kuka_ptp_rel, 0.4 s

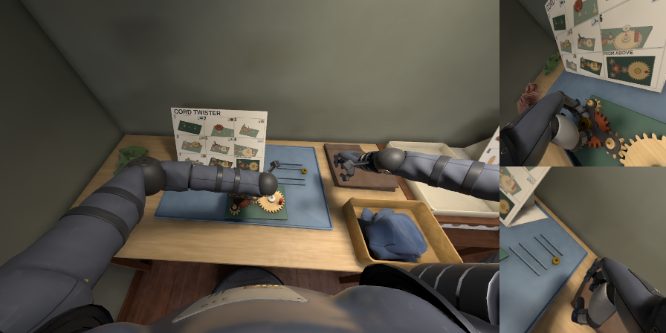R joints 98 84 -127 114 45 -35 55, 469 -409 144, 0 0 -100, 100 0 0, 18, tips 17 24 106, 17 70 108, 6 43 74, -10 40 66, -21 39 60. L joints 68 1 -106 89 46 -105 144, 453 -15 75, 1 0 -100, -65 -76 0, 20, tips 15 -30 124, 24 -64 126, 6 -65 126, -10 -40 63, -21 -39 57. Torso joints 787. Camera 124 -8 691, 60 -7 -79, -12 -99 0

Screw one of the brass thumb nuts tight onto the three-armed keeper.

R: PTP_REL {A1 -0.05, A2 -0.13, A3 -0.01, A4 -0.07, A5 -0.05, A6 0.01, A7 0.12}
R: GRIP(18.4)
L: PTP_REL {A1 5.55, A2 5.84, A3 -7.61, A4 11.21, A5 -8.65, A6 14.14, A7 -16.58}
L: GRIP(4.4)
L: SET_thumb({thumb_x 1.1, thumb_y -3.6, thumb_z -2.0})
L: SET_index({index_x -0.1, index_y 1.6, index_z -0.1})
L: SET_middle({middle_x 0.2, middle_y 2.1, middle_z -1.2})
L: SET_ring({ring_x 0.1, ring_y 0.1, ring_z -3.9})
L: SET_little({little_x -0.2, little_y -0.1, little_z -2.3})
